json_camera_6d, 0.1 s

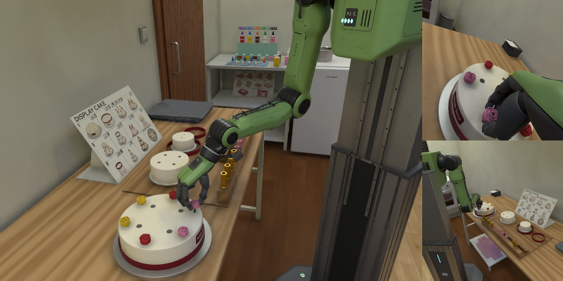R -50 181 910, 0 91 40, -89 19 -42, 20, tips 15 27 124, 24 61 126, 7 62 125, -10 43 56. Base. Camera 676, -3 -90 -44
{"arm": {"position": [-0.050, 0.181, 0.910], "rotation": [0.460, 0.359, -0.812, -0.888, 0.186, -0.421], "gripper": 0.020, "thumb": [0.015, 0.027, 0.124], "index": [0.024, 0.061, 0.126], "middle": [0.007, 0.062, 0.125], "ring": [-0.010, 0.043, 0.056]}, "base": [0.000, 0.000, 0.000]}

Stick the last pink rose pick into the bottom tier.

{"arm": {"position": [-0.049, 0.185, 0.912], "rotation": [0.461, 0.358, -0.812, -0.887, 0.186, -0.422], "gripper": 0.005, "thumb": [0.017, 0.043, 0.120], "index": [0.022, 0.050, 0.122], "middle": [0.007, 0.058, 0.124], "ring": [-0.010, 0.043, 0.056]}, "base": [0.000, 0.000, 0.000]}
